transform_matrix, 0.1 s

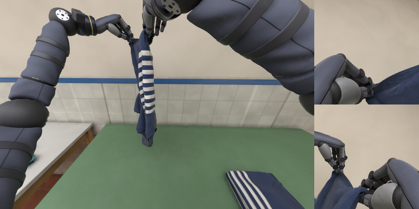R 535 87 627, 79 27 -55, 52 18 83, 0, tips 17 40 125, 23 56 127, 3 54 126, -12 47 122, -27 49 109. L 664 193 628, 56 -58 -59, -41 43 -81, 0, tips 15 -45 125, 22 -51 126, 4 -53 127, -12 -47 122, -27 -49 109. Head 7 24. Camera 142 11 554, 91 11 -41, 12 -99 0
right matrix: -0.328 0.523 0.787 0.535 0.945 0.183 0.271 0.087 -0.002 0.832 -0.554 0.627; gripper: 0.000; thumb: 0.017 0.040 0.125; index: 0.023 0.056 0.127; middle: 0.003 0.054 0.126; ring: -0.012 0.047 0.122; little: -0.027 0.049 0.109
left matrix: -0.722 -0.406 0.560 0.664 -0.692 0.425 -0.583 0.193 -0.002 -0.809 -0.588 0.628; gripper: 0.000; thumb: 0.015 -0.045 0.125; index: 0.022 -0.051 0.126; middle: 0.004 -0.053 0.127; ring: -0.012 -0.047 0.122; little: -0.027 -0.049 0.109
head: 0.122 0.421

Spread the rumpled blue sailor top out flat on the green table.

right matrix: -0.409 0.511 0.756 0.526 0.913 0.237 0.333 0.119 -0.008 0.826 -0.563 0.626; thumb: 0.019 0.075 0.107; index: 0.019 0.034 0.117; middle: 0.005 0.043 0.120
left matrix: -0.727 -0.409 0.552 0.662 -0.687 0.432 -0.585 0.216 0.001 -0.804 -0.595 0.626; thumb: 0.019 -0.078 0.108; index: 0.019 -0.032 0.117; middle: 0.005 -0.041 0.120; little: -0.027 -0.048 0.109
head: 0.121 0.423
